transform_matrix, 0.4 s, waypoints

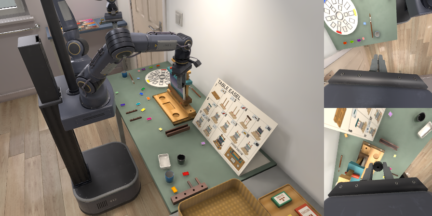R 472 -355 255, 0 1 -100, -87 -50 0, 28. L 338 333 328, 1 0 -100, -96 26 -1, 2. Base. Camera -22 -1257 911, 31 73 -62, 91 -41 -4
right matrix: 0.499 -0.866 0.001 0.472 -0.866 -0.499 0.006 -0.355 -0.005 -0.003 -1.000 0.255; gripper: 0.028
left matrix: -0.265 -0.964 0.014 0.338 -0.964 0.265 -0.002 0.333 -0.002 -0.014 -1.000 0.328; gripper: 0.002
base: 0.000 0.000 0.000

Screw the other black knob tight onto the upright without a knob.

right matrix: 0.492 -0.870 -0.001 0.540 -0.870 -0.492 0.006 -0.278 -0.006 -0.002 -1.000 0.352; gripper: 0.014
left matrix: -0.265 -0.964 0.014 0.338 -0.964 0.265 -0.003 0.334 -0.001 -0.014 -1.000 0.327; gripper: 0.006
